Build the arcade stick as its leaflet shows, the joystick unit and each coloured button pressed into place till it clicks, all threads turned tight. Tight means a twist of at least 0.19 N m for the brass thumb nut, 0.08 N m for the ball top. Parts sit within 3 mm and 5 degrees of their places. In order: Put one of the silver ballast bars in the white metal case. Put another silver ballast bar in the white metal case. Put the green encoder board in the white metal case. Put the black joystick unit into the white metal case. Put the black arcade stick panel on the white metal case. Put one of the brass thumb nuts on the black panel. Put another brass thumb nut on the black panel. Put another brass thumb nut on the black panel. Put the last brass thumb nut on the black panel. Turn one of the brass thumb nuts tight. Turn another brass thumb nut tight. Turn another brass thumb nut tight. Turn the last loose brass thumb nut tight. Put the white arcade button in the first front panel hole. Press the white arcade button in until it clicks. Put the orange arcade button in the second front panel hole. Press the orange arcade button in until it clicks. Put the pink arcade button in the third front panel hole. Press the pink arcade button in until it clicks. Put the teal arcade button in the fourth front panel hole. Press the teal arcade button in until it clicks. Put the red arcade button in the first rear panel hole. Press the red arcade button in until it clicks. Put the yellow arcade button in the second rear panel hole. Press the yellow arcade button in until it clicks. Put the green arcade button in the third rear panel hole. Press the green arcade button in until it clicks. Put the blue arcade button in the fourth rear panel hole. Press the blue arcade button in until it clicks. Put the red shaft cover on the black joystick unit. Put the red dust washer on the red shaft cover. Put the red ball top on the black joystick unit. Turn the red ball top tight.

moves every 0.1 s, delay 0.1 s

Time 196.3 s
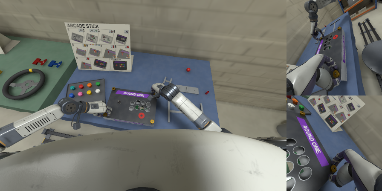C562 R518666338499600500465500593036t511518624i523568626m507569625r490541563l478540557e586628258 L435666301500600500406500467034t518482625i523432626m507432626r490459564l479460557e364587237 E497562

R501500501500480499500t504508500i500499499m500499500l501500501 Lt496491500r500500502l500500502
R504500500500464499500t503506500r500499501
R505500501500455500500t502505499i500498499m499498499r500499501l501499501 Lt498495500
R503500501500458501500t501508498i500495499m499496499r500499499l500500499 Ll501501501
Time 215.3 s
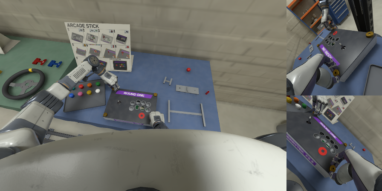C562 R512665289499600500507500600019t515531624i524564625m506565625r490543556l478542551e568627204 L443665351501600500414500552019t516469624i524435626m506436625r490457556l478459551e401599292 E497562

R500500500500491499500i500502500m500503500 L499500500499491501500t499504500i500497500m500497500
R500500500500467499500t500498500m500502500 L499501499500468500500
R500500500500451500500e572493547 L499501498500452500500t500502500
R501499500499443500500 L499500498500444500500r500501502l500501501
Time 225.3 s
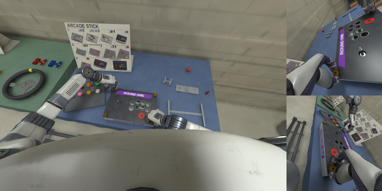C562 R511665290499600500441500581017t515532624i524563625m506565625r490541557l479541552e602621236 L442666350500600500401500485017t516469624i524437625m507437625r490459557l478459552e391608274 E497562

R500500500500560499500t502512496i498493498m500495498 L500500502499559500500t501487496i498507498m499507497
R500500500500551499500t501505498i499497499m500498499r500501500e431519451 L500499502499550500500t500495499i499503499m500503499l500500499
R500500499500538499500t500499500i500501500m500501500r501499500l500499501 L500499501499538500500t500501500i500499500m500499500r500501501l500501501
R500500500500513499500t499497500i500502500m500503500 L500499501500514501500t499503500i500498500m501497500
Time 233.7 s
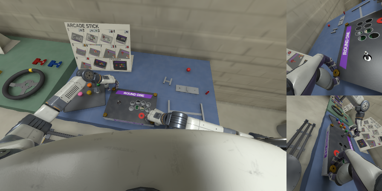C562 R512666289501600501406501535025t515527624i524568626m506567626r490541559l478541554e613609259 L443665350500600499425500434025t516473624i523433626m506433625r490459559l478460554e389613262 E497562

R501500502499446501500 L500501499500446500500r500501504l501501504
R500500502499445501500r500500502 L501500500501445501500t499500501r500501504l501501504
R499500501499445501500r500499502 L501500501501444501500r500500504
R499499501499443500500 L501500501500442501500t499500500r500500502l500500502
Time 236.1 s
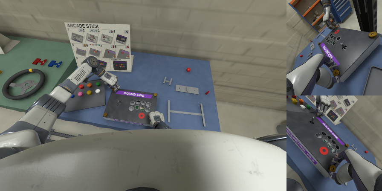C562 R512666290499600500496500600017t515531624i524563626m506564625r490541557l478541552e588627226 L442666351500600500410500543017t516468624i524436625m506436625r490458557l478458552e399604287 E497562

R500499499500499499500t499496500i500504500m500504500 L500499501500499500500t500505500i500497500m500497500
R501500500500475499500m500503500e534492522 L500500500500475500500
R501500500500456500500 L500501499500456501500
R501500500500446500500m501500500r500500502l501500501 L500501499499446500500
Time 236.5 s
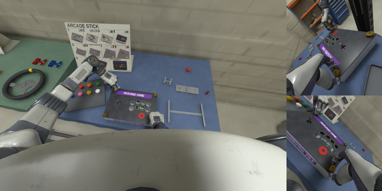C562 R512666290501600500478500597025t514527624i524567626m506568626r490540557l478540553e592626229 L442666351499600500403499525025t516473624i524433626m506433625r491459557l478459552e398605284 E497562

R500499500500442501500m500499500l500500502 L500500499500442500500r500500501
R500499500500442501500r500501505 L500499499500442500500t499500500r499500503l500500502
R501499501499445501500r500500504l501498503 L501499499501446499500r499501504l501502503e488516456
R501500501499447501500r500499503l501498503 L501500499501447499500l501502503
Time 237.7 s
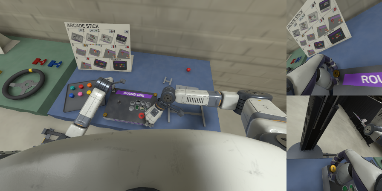C562 R512666290500600501435501424023t515528624i524565625m506566625r490540566l479539559e604598291 L443666350501600500537500407023t515472624i523434626m506435625r490460565l479461559e414630252 E497562

R499500500499486500500t500503500i499500500m500501500 L501500500500486502500t500501500i500502500m500501500
R500500500499511500500t500503500 L500500499500511501500t500495499i500503499m500503498l501500499
R500500499500535500500t500503499i499497499m500498499 L500500499499534501500t501488497i499505498m500506497r500500497l501500497
R501500499500549500500t500507498i499493499m500496499r500501498l500500498 L500500499499549500500t502482494i499507497m500508496
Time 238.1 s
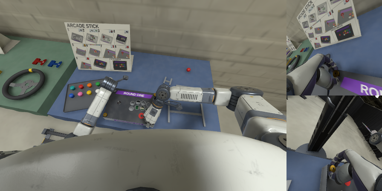C562 R512666290500600500435500424020t515530624i524565625m506567625r490540566l479539559e601599293 L443666350500600500538500408019t516471624i524437625m506437625r490460565l479461559e417631252 E497562

R500500499500554500500t501512496i499490497m500493497r500500497l501500497 L499500499500555500500t501484495r500500497l501500497e437473502
R500500499500555500500t503515495 L499499500500556499500t501484495i499509497m500509497r500500497l501500497
R500500499501554500500t503514496i498491497m499493498r500500497l501501498 L499499500500554499500
R500499499501553501500r500500497l501500498 L499499501500552499500r500500497l500500498
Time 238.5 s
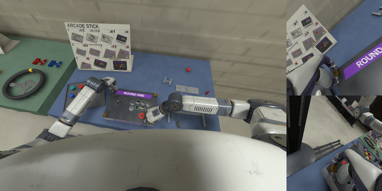C562 R512666290501600500401501488017t514532623i524563625m506565624r490540563l479540556e613600277 L443666350499600499464499407017t516469624i524437625m506437625r490460561l480461555e394619256 E497562

R500499499501552501500l500500498 L499499500500551499500r500500497l500500498
R500499499501551501500r500500497l500500498 L498499501500552499500e488477530
R499499499501552500500t503513496l500500498 L498500501500553499500
R499500500500555500500 L499500501500555499500r500499498l500499499
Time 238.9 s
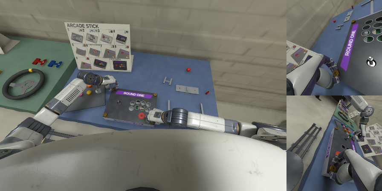C562 R512666289500600500417500556017t514532624i524563625m506565625r491540559l479540554e612611255 L442666350499600500412499453017t516469624i524437625m507437625r490460559l479461553e388609268 E497562

R499500500500558500500r499501498l500501498 L499500501500557499500
R500499500501560499500 L499499502500559499500
R500499500501558499500t502510497i499493498m500496498 L499499502500558500500t500489497i498507499m499507498
R500499499500549499500t500503499i500497499m500499499r500500501l500499501 L499499502499548500500t500496499i499502499m500502499
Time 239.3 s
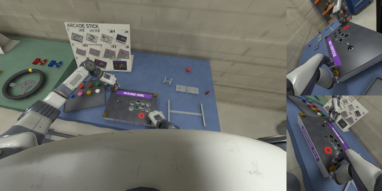C562 R512666290499600500481500598017t516532624i524563625m506564625r490541557l479541552e592626231 L442666351500600501404500529017t516469624i524437625m506437625r491459557l479460552e397604285 E497562

R500499499500537499500t499499500i500501500m500501500r501499501l500499501e452515473 L500499502499536500500t500501500i500499500m500499500r500500501
R500499500500520499500t499497500i500502500m500502500 L500499502500520500500t500504500i500498499m501497499
R500500500m500502500 L500499501500509501500m500498500
R500500499500501499500t500499500
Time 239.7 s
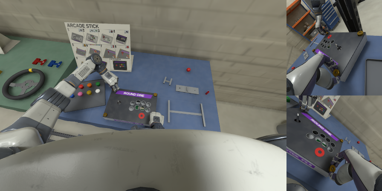C562 R512666289500600500515500599022t515529624i524566626m506567625r491540558l478540553e580630223 L442666351500600500419500559024t517472624i524433625m507433625r491459558l479460552e404601293 E497562

Rm500499500 Lt499500500
Ri499500500m500499500 Lt500499500
R500500500500494500500 L500500500500494500500i500501500
R500500500500483500500 L500500500500483500500
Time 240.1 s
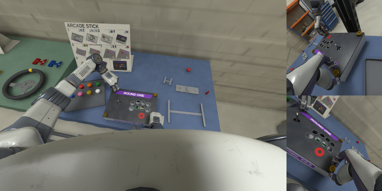C562 R512666289500600500513500599023t515529624i524567626m506566625r491540558l478540553e581630224 L442666351500600500418500558024t516472624i524433625m506433626r491459558l479460552e404601293 E497562

R501500500500468500500i500499499 L500500499500468500500
R501500501500454500500 L500501499500454500500i500501500
R501500500500445500500e563469553 L499500499500445500500
R501500500500442501500 L499500499501442500500
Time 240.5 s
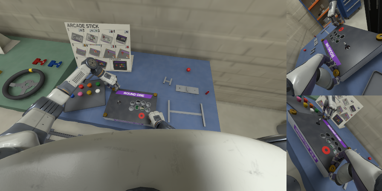C562 R512666290501600500466500594023t515529624i523566625m506566625r491540558l478540553e594626232 L442666351499600499401499514023t516472624i524434625m506433626r491459558l479460552e397605284 E497562

R501500500499442501500 L500500499501441499500
R501500501499443501500 L502500499501443499500e492520454
R501499501499444501500i500500501 L502499499501444499500e511531455
R501499502499446501500 L501500499501445500500t500501500m500499500r500500501l500501501
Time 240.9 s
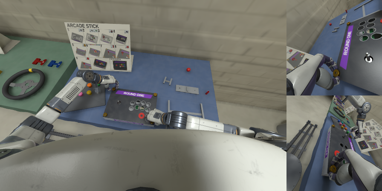C562 R512666289501600501405501532023t515529624i524566625m506567625r491540558l478540553e614607263 L442666350500600499427499431023t516472624i524434625m506433626r491459558l479460552e390614262 E497562

R501499502499446501500 L501500499501445500500i500499500r500500502e532533468
R500500502499445501500m500499500 L501500500501445500500t499501500l500500502
R500500502499444500500e476488549 L501500500500444501500r500501504l500500503
R499500501499442500500 L501500500500442501500t499501500r500501504l501501503
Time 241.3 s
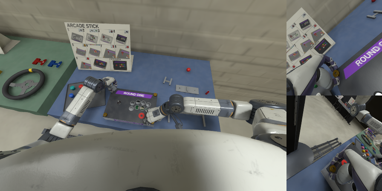C562 R512666290501600501409501458023t515529624i524566626m506566625r491540558l478540553e610597286 L443666350501600500495500400025t516473624i524433625m506432626r491460560l478461554e406627251 E497562

R499499501499443500500t500503500i500494499m501501500r499501508l501499507 L501500500500444501500t499497500i499505500m500506499r499500506l500500505e563521502
R499499501499453500500 L502500499500453501500l500500504e546510510
R499499501499469500500i500495500 L501500500500468502500m500506500
R499500500499494500500i500498500m500498500r500500501 L500500500500494502500t501500500i500501500m500501500e501499505
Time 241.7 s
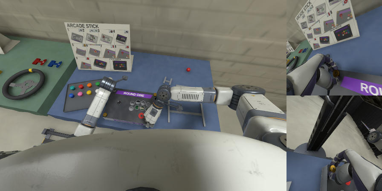C562 R512666290500600500452500412020t515530624i524563626m507567625r490540566l479539559e597597298 L443666350501600501556500417020t514471624i524437625m506436626r490460566l478461559e425633253 E497562

R500500500500518500500t501509498i499495499m500495499r500500498l500501498 L500500499500519501500t501493498i500503499m500503498r500500498l501500499
R500500499500539499500t502515496i498492497m499492498r500500497l500500497 L500500499499540500500t502487496i499506498m500506497r500500497l501500497
R500500499500551500500t502513496m499495498r500500497 L500500499499552500500t501483495i499507497m499507496
R500500499500556500500t502511497m500495499r500500497l501500497 L500500500500556500500t501485496r500500497l501500497
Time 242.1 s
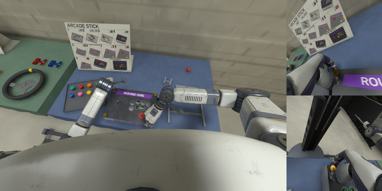C562 R512666290501600500419500441017t514531624i524563626m506564625r490540563l479539557e606597290 L443666350500600499515499401018t516470623i524437625m506437625r490460564l479461557e410629252 E497562

R500500499500555501500t502514496i499491497m500494498r500500497 L499500500501555499500t500485496i499508498m500508497r500500497
R500500499500554501500t502515496i499490497m500493498r500500497l501501498 L499500500500554499500l501500498
R500500499500553500500t503516495r500500497l500500498 L499500501500554499500r500500497l500500498
R500500499500553500500l500500498 L499500501500554499500
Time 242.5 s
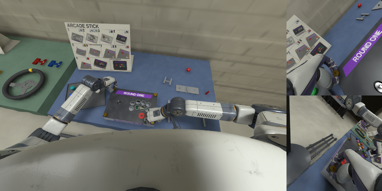C562 R512666290500600500400500503017t514532624i524562625m506564625r490540560l479540555e614599277 L443666350499600500451499413017t515469624i524437625m506437625r490460561l479461555e394619256 E497562

R500500499501552500500r500501497l500500498 L498500501500552499500r500499497l500500498
R499500499501553500500 L498500501500552499500
R499500499500556499500 L499500501500555499500
R499500500500558499500m500492497r500501499l500501499 L499500502500558500500r500499498l500499499
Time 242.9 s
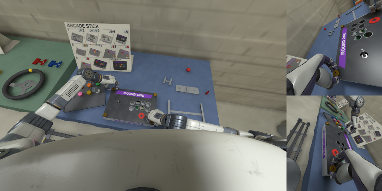C562 R512666290499600500428500570016t514532624i524563625m506565625r490541557l479540552e611612254 L442666350500600500405500468017t515469624i524437625m507437625r490459558l479461553e388609269 E497562

R499500500500559499500e441539442 L499500502500559500500
R500500500500555499500t501509498i499495499m500496499 L500500502499555500500t500492498i499505499m500505499r500500499
R500500499500544499500t500501500i500499500m499500500r500499500l500499501 L500500502499544500500t500499500i500501500m500501500r500501501l500501501
R500500499500524498500t499498500i500502500m500502500 L500499502499525500500t500502500i500498500m500498500
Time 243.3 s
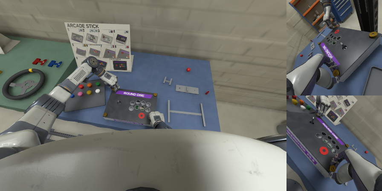C562 R512666290499600500503500600018t515531624i525563626m506565625r490541557l479540552e586629228 L442666351500600500412500548018t516469624i525436626m507436626r490459557l478460552e402602290 E497562

R500500499500498498500t500497500i500503500m500504500 L499500501500499500500t500503500i500498500m500497500r500500501
R500500500500474499500e533489522 L500501500500475500500m500498499
R501500500500456500500 L500501499500456500500
R501500500500446500500t500499500i500502500m500499500r500500501l501500501 L500500499500446500500
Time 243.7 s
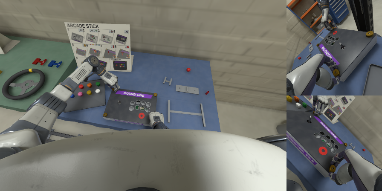C562 R512666290500600501478500597024t515528624i525566626m506568625r490541557l478539552e594625234 L442666351500600500403500525024t516472624i525434626m507433625r490459558l478461553e397605285 E497562

R501500500499441500500t500499500i499501500r500499502l501499502 L500499499500442500500
R500500500499441501500t500498500m500499500r500501504l500500505e547458565 L500499499500442500500i500500499
R501500501499443501500r500500504l500500504 L501500499501443499500e492521453
R502500501499444501500l500500503 L502500499501444499500e513533453
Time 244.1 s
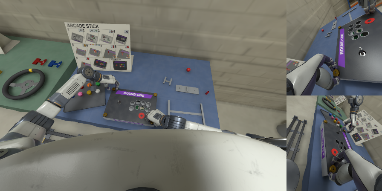C562 R512666290501600501419500559025t514527624i524567626m506567625r491541560l479539556e610614252 L442666350499600499410499456024t516472624i525433625m507433625r490459558l478461553e389608271 E497562

R501499501499446501500r499500502l500500502 L501500499501446500500i500499500r500500501e525536459
R501499501499446501500r499500502 L501499500501446500500t499501500i499499500r500501503l500500503
R500499502499446501500r500500502l500500502e486477554 L501499501501446501500r500502503l501500503
R500499502499446500500r500500502 L501500501500445501500r500502503l501501503
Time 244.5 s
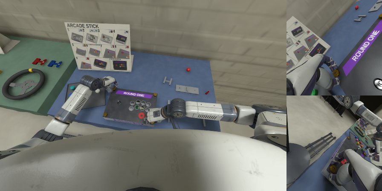C562 R512666290501600501402501479026t514526624i524567626m506568625r490540564l478539559e612597282 L443666350501600499473500404025t515473624i524433625m507433625r490460561l478461555e401624253 E497562

R499500501499444500500r500500502 L501500500500444501500r500500502l501500502
R499500501499443500500t501504500i500493499m500495500 L502500499500444501500t500497500i500504500m500504500r500499505l500500504e563521500
R498499500498451501500t501505500 L502500500500452501500e547511509
R498499500498464500500i500496500m500500499r500500501 L501500501500464501500t500497500m500504500
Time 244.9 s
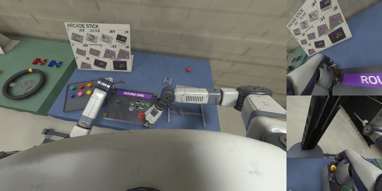C562 R512666290500600501442500418020t515529624i524564626m506565626r490540565l478539560e599595297 L443666350501600500545499411021t515471624i524435625m507435625r490460566l479461559e423633252 E497562

R499499500499489500500t500501500i500501500m500502499 L500500500500489501500t500502500i500504500m500499500
R500499500500514500500t500505499i499496499m500496499r500500499 L500500499500513501500t501496499i500501499m499501499r500500499
R501500499500536500500t500511497i498492498m500492499r500500497l501500497 L500500499500536501500t501489497i499504499m499504498r500500497l501499498e456491495
R501500499500550500500t501508498i499493498m500493499 L500500499500550501500t501484495i499505498m499507497
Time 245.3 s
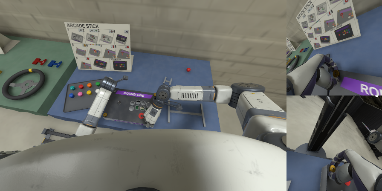C562 R512666290500600500441500420019t515530624i524564626m506565625r490540565l478539560e598595298 L443666350500600500544500410020t515471624i524437625m506435625r490460566l479461560e424633252 E497562

R501500499500554500500t502509497m500494498r500500497l501501497 L499499500500555500500t500485495i499507498m500508497r500500497l501500497
R501500499500554500500t502511497i499493498r500500497l501501497 L498499500500554499500t500486496r500500497l500500497
R501500499500552500500t503513496i498492498m500493497 L498499501500552499500
R501500499500551501500t503514496m500492497r500500497l500500498 L498499501500551499500t499487496m500507498r500500497l500500498
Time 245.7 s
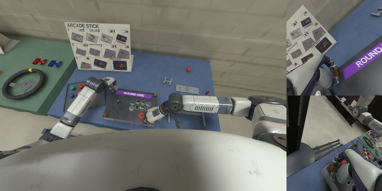C562 R512666290501600500401501488017t514531624i524563626m506564625r490540561l479540555e613597280 L443666350500600500464499407017t517469623i524437625m506436624r491460561l479461556e396621255 E497562

R500500499500552501500t503515495i498491497r500501497l500500498 L498499501500552499500r500500497l500499498
R500500499500552500500l500500498 L498499501500552499500
R500500499501554499500r500501497l500501498 L498500502500553499500t498487496r500499497l500499498e502483535
R500500499501557499500 L498500502500556499500
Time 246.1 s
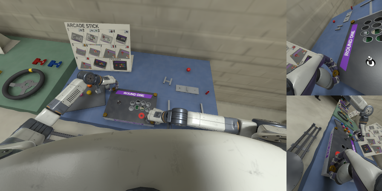C562 R512666290500600499413500549017t515532624i524563626m506564625r490541558l479540553e614606264 L442666350499600499416499446017t517469623i524437625m506436625r491460559l479460554e388612264 E497562

R499500499501558500500 L499499502500558499500l500499498
R499500499500559500500t502514496m499491496r500501499l500501499 L499499503500560500500m500508497r499499499
R500499499500557499500t502510497i499493498m500494497e439537448 L500499503500557500500t498491498i499505499m500506498
R500499499500548499500t500503499i500498499m500498499 L500499503500547500500t499497500i500501500m500502500r500500501l500500501
